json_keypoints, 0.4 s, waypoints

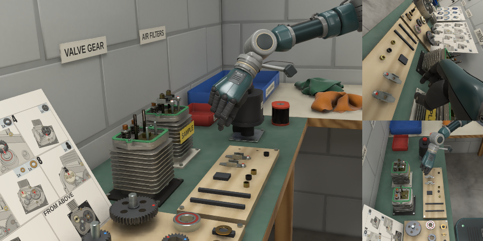R 475 -218 937, 34 -2 -94, 14 99 3, 12, tips 15 28 124, 16 66 125, 6 44 72, -10 40 65, -21 39 58. Base. Camera 176 746 1240, 38 -88 -28, -92 -39 -5
{"arm": {"points": [434.2, -215.3, 1050.2, 472.4, -233.5, 936.8, 477.0, -201.6, 937.8], "thumb": [15.3, 27.6, 123.6], "index": [15.5, 66.1, 124.5], "middle": [6.4, 43.6, 72.3], "ring": [-10.0, 40.2, 64.5], "little": [-21.3, 39.2, 58.1]}, "base": [0.0, 0.0, 0.000]}

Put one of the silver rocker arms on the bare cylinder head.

{"arm": {"points": [402.4, -249.8, 983.6, 449.2, -266.5, 873.0, 448.9, -231.4, 873.1], "thumb": [15.3, 25.6, 124.6], "index": [15.5, 68.1, 125.5], "middle": [6.4, 43.6, 74.3], "ring": [-10.0, 40.2, 66.5], "little": [-21.3, 39.2, 60.1]}}
